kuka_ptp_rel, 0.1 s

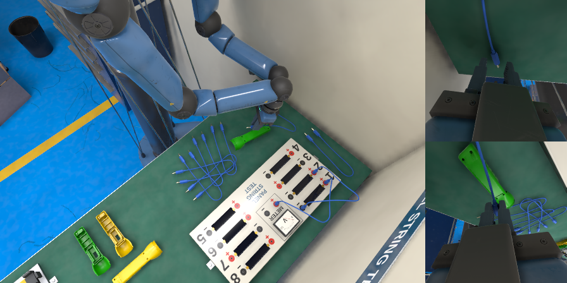R joints -36 12 80 0 -105 7, 391 7 108, -18 -13 -97, 48 -87 3, 12. L joints -12 -2 85 -6 -100 -18, 344 181 40, -27 16 -95, -50 -87 0, 34. Torso joints 831. Base. Camera 442 -525 1011, -18 40 -90, 92 40 -1

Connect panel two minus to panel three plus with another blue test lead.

R: PTP_REL {A1 0.15, A2 0.02, A3 0.05, A4 -0.01, A5 -0.07, A6 -0.15}
R: GRIP(0.1)
L: PTP_REL {A1 -0.04, A2 0.06, A3 -0.07, A4 0.00, A5 -0.01, A6 0.04}
